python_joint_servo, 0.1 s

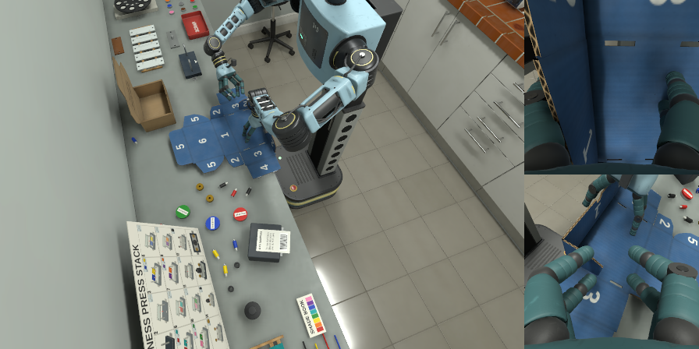R joints 26 55 -48 102 109 -66 -16, 381 -118 959, -16 79 -60, 83 43 34, 36, tips 19 -26 131, 19 26 131, -19 26 131, -19 -26 131. L joints 78 25 -116 111 66 -66 -84, 333 55 873, 1 0 -100, 100 4 1, 112, tips 19 67 132, 19 -67 131, -19 -66 131, -19 66 131. Torso joints 807. Base. Camera 547 744 1883, -14 -43 -89, -94 34 -2
right.servo_j([0.455, 0.959, -0.833, 1.780, 1.904, -1.150, -0.287])
right.gripper.move(0.036)
right.move_thumb(0.019, -0.026, 0.131)
right.move_index(0.019, 0.026, 0.131)
right.move_middle(-0.019, 0.026, 0.131)
right.move_ring(-0.019, -0.026, 0.131)
left.servo_j([1.358, 0.438, -2.027, 1.930, 1.153, -1.148, -1.468])
left.gripper.move(0.112)
left.move_thumb(0.019, 0.067, 0.132)
left.move_index(0.019, -0.067, 0.131)
left.move_middle(-0.019, -0.066, 0.131)
left.move_ring(-0.019, 0.066, 0.131)
torso.move(0.807)
base.move(0.000, 0.000, 0.000)

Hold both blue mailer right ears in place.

right.servo_j([0.598, 0.926, -0.912, 1.851, 1.618, -1.182, -0.293])
right.move_ring(-0.019, -0.027, 0.131)
left.servo_j([1.342, 0.435, -2.023, 1.884, 1.210, -1.130, -1.533])
left.gripper.move(0.102)
left.move_thumb(0.019, 0.062, 0.134)
left.move_index(0.019, -0.065, 0.131)
left.move_ring(-0.019, 0.061, 0.133)
torso.move(0.806)
